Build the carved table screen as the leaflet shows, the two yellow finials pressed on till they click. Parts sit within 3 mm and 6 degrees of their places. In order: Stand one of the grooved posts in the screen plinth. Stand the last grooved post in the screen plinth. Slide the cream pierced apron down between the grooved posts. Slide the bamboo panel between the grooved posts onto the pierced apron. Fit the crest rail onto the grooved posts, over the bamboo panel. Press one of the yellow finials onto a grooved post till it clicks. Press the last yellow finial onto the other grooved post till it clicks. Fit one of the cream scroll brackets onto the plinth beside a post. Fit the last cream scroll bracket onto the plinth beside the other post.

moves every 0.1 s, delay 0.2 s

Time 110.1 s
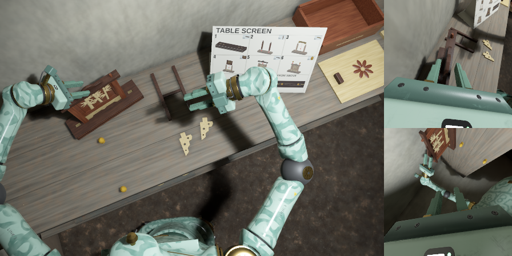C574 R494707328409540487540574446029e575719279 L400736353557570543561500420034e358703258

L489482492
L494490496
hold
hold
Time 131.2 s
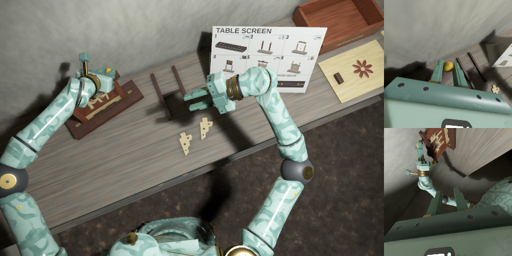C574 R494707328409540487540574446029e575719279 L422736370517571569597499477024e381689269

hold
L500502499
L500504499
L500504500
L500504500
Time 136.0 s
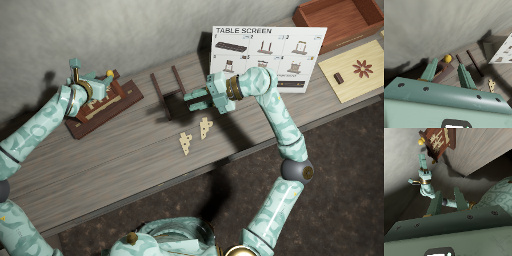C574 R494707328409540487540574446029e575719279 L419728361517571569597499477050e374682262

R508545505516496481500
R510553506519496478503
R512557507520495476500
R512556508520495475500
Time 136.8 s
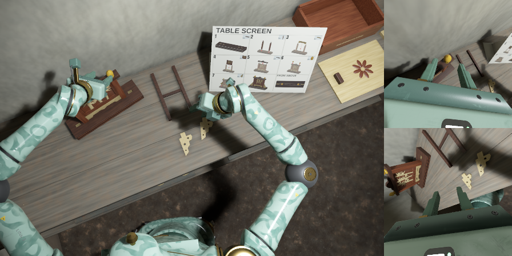C574 R503752335453587515587549490041e578720277 L419728361517571569597499477050e374682262

R512552510520496476500
R511547509519496478500
R509539506516496481500
R506526505512498487500
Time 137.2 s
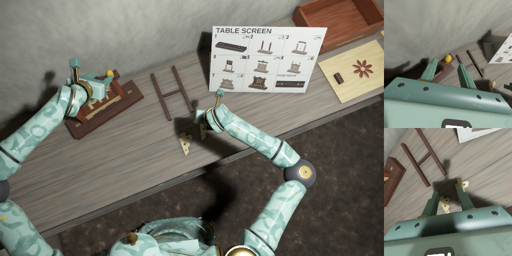C574 R508775339484591539599514506044e577724277 L419728361517571569597499477050e374682262

R504515503507499492500
R502505501
R500501499501500499500
R500500499
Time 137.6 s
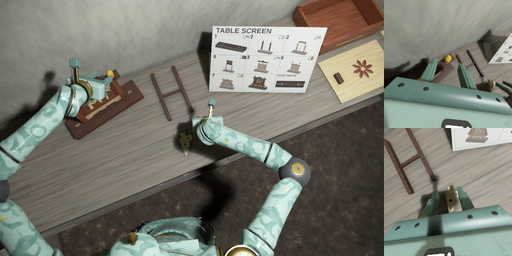C574 R510783341495587549600500510044e575726278 L419728361517571569597499477050e374682262

hold
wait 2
R501510503
R502521506
R502526507500501500500
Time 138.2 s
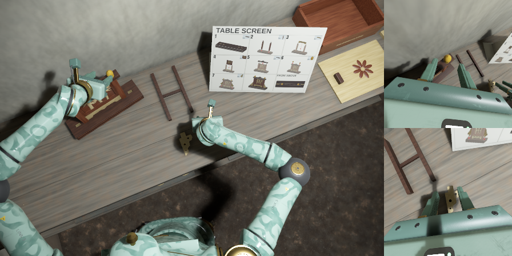C574 R510784341495587550600500510044e575727278 L419728361517571569597499477050e374682262

R501526507
R500522506
R500517505
R499513503
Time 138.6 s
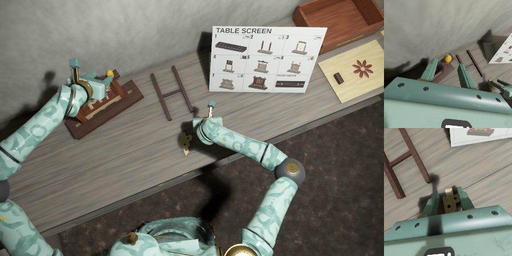C574 R511796344496587549600500509044e572733279 L419728361517571569597499477050e374682262

R499508502
R500504500
hold
hold
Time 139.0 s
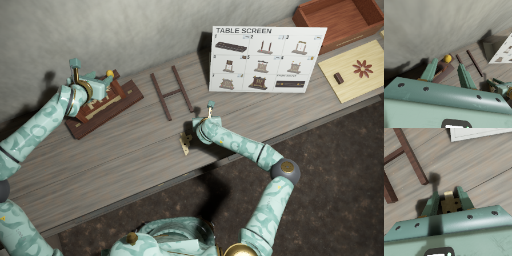C574 R511801346496587550600500509044e571736279 L419728361517571569597499477050e374682262

R500499500500500500460
R500499500500500500460
R500499500500500501463
hold
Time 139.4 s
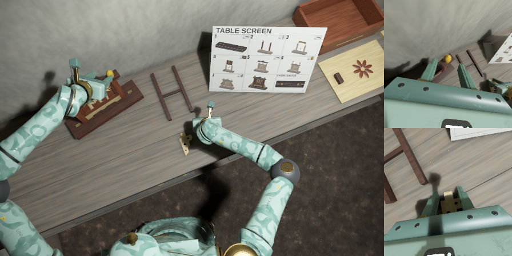C574 R511801346496587550600500509022e571736279 L419728361517571569597499477050e374682262

R500500499500500500500
hold
hold
hold
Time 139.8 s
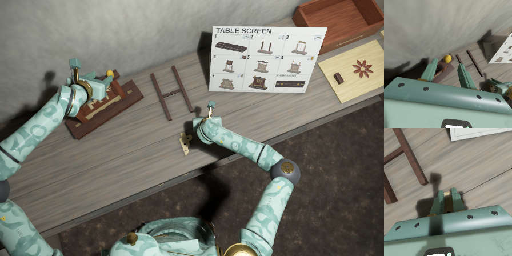C574 R511801346495587550600500509019e571736279 L419728361517571569597499477050e374682262

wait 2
R500491500 L505502494498500498494
R500483500 L510506489495500497491
R500476499e503484502 L514509485493501495500
R500473499499501500500 L516511482492501494496
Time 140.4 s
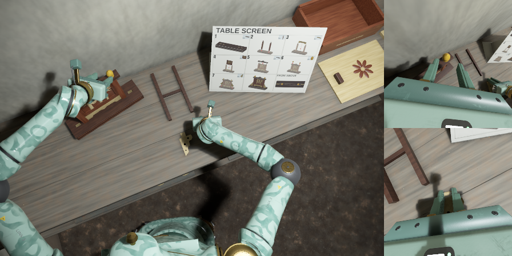C574 R511797346495587550600500509019e572734279 L421730359519573566597496477041e374682262

R496475498497505502500 L517511481491500494500
R492480496494510504500 L518511481491500494496
R487485494491517506500 L518511481491501494500
R483489493488522507500 L517512480491501494500
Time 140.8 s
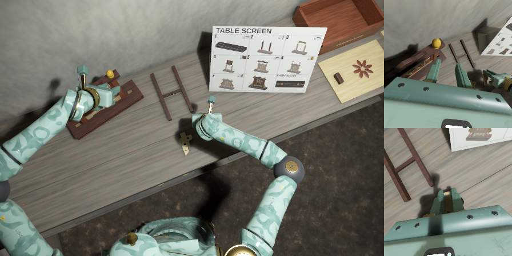C574 R509787345496589546600504501019e571728281 L429735351526578556596484477033e373683262

R480493492486524508500 L517512481491500494500
R478493491485526510500 L518511481492500493500
R478493490485526510500 L519511480492501493500
R478493490485526510500 L518511480491501494500
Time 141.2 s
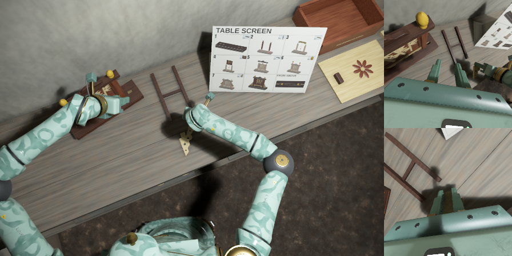C574 R500783342497596527592513463019e561727286 L437740343535582546594471480033e373686263

R477493490485526510500 L517510481491501494500e501505503
R477493490485526510500 L517510482492501494500e501505503
R477493491485526509500 L513508485493500495500
R476493491485526510500 L509505490495500497500
